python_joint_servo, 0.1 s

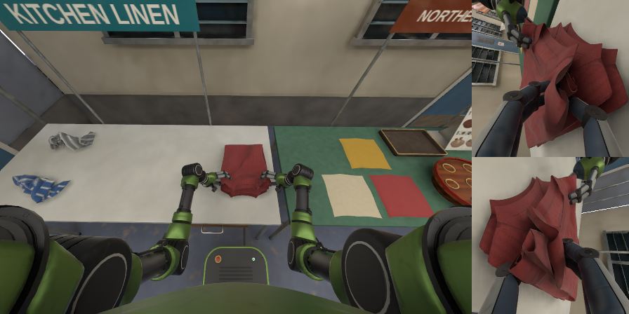R joints 14 2 90 25 -94 -74, 523 -153 865, 34 83 -44, 31 35 89, 3, tips 0 -12 146, 12 7 147, -12 11 145. L joints -2 2 90 24 -88 -62, 525 44 864, 31 -84 -44, -30 36 -88, 2, tips 0 14 146, 12 -5 147, -12 -6 146. Torso joints 683. Base. Head 0 55. Camera 106 0 1678, 57 0 -82, 0 -100 0
right.servo_j([0.236, 0.043, 1.565, 0.429, -1.636, -1.297])
right.gripper.move(0.003)
right.move_thumb(0.000, -0.012, 0.146)
right.move_index(0.012, 0.007, 0.147)
right.move_middle(-0.012, 0.011, 0.145)
left.servo_j([-0.036, 0.037, 1.572, 0.425, -1.544, -1.083])
left.gripper.move(0.002)
left.move_thumb(0.000, 0.014, 0.146)
left.move_index(0.012, -0.005, 0.147)
left.move_middle(-0.012, -0.006, 0.146)
torso.move(0.683)
base.move(0.000, 0.000, 0.000)
head.move(0.000, 0.960)

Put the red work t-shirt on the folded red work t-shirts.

right.servo_j([0.238, 0.038, 1.573, 0.426, -1.641, -1.294])
right.gripper.move(0.000)
right.move_thumb(0.000, 0.023, 0.124)
right.move_index(0.012, -0.021, 0.132)
right.move_middle(-0.012, -0.013, 0.133)
left.servo_j([-0.036, 0.034, 1.579, 0.419, -1.554, -1.073])
left.gripper.move(0.000)
left.move_thumb(0.000, -0.021, 0.124)
left.move_index(0.012, 0.022, 0.131)
left.move_middle(-0.012, 0.018, 0.132)
head.move(-0.001, 0.957)
